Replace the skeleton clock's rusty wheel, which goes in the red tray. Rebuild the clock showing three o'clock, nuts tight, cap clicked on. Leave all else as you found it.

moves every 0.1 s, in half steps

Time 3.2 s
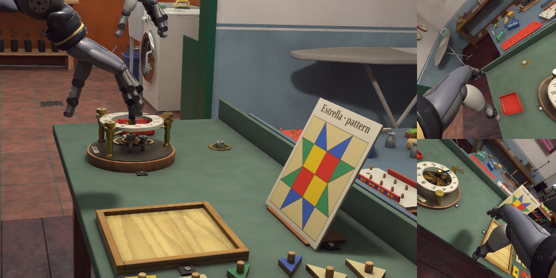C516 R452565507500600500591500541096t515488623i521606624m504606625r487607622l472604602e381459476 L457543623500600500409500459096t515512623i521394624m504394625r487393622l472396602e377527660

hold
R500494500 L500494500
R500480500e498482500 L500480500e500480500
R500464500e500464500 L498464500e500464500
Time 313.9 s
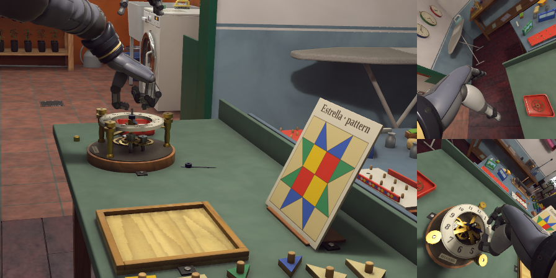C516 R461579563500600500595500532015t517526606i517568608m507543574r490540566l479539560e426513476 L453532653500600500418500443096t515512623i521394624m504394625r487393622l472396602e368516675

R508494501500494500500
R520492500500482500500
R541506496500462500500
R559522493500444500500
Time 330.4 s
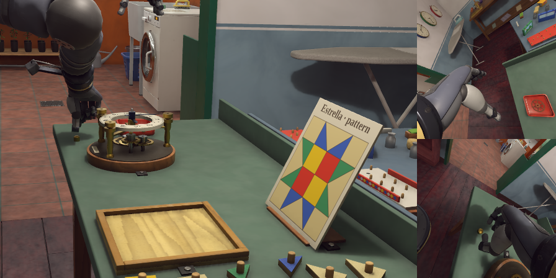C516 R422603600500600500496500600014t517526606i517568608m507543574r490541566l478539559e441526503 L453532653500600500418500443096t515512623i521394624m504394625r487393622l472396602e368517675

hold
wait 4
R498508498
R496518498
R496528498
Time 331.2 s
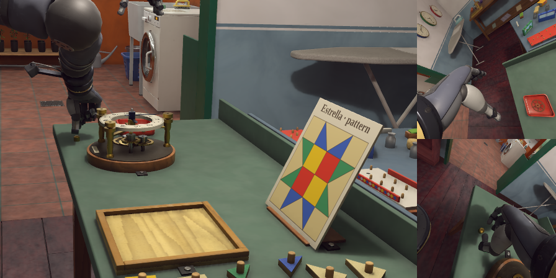C516 R421604600500600500496500600014t517526606i517568608m507543574r490541566l478539559e441527503 L453532653500600500418500443096t515512623i521394624m504394625r487393622l472396602e368517675

R498534500
R500528500
R500518500
R500508500
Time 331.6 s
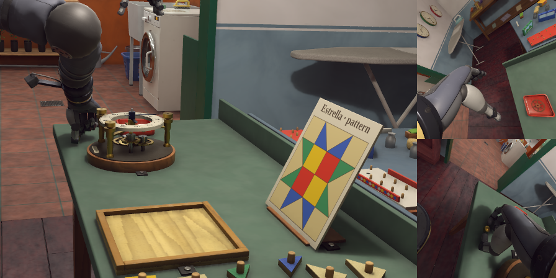C516 R421610600500600500496500600014t517526606i517568607m507543574r490541566l478539559e440531504 L453532653500600500418500443096t515512623i521394624m504394625r487393622l472396602e368517675

hold
hold
Rt501508500i501492501
Rt500505500i500499500
Rt500504499i500497499m500500499r500500499l500500499
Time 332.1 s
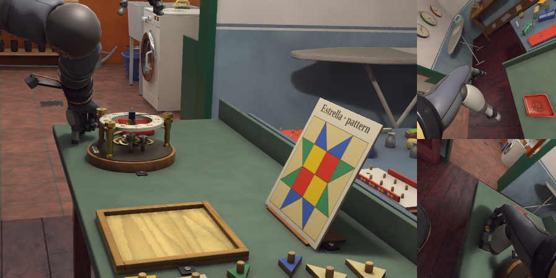C516 R421610600500600500496500600007t518531606i518563607m507543574r490541566l478539559e440531504 L453532653500600500418500443096t515512623i521394624m504394625r487393622l472396602e368517675

Rt501505498i501496498m500500497r500500497l501500497
R500496500t501505498i501494498
R500486500m500500497r500500497
R500474500t500504499i500496499m500500497r500500497l501500498
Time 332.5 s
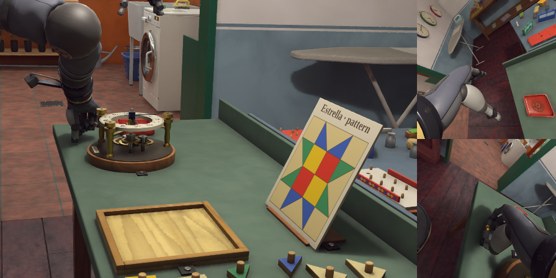C516 R421609600501600500496500600003t518534605i518561606m507543571r491540563l479539557e440530504 L453532653500600500418500443096t515512623i521394624m504394625r487393622l472396602e368517675

R500468500i501496499m500500497l500500498
R498474500t500504498i501495499m500500497r499500497l500500498
Rt500505498m500500497r499500497l500500498
Ri501494498m500500497l500501498
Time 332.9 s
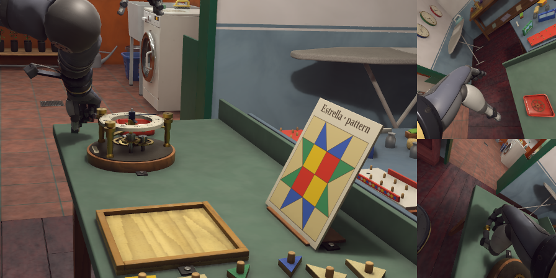C516 R421604600501600500496500600002t518535605i519560607m507543567r490540559l479539554e441528503 L453532653500600500418500443096t515512623i521394624m504394625r487393622l472396602e368517675

Rm500500497r500501497l500501498
Rt501506498m500501498l500501498
hold
hold
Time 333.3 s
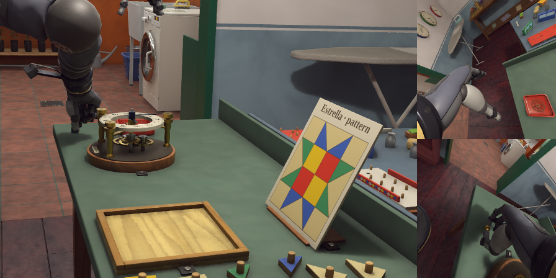C516 R421604600501600500496500600002t518535606i519560607m507544564r490541557l478541551e441528503 L453532653500600500418500443096t515512623i521394624m504394625r487393622l472396602e368517675

Ri501494497m500501499r500502499l500501499
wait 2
R502484500e504482500
R504466496e503474494
R517444487
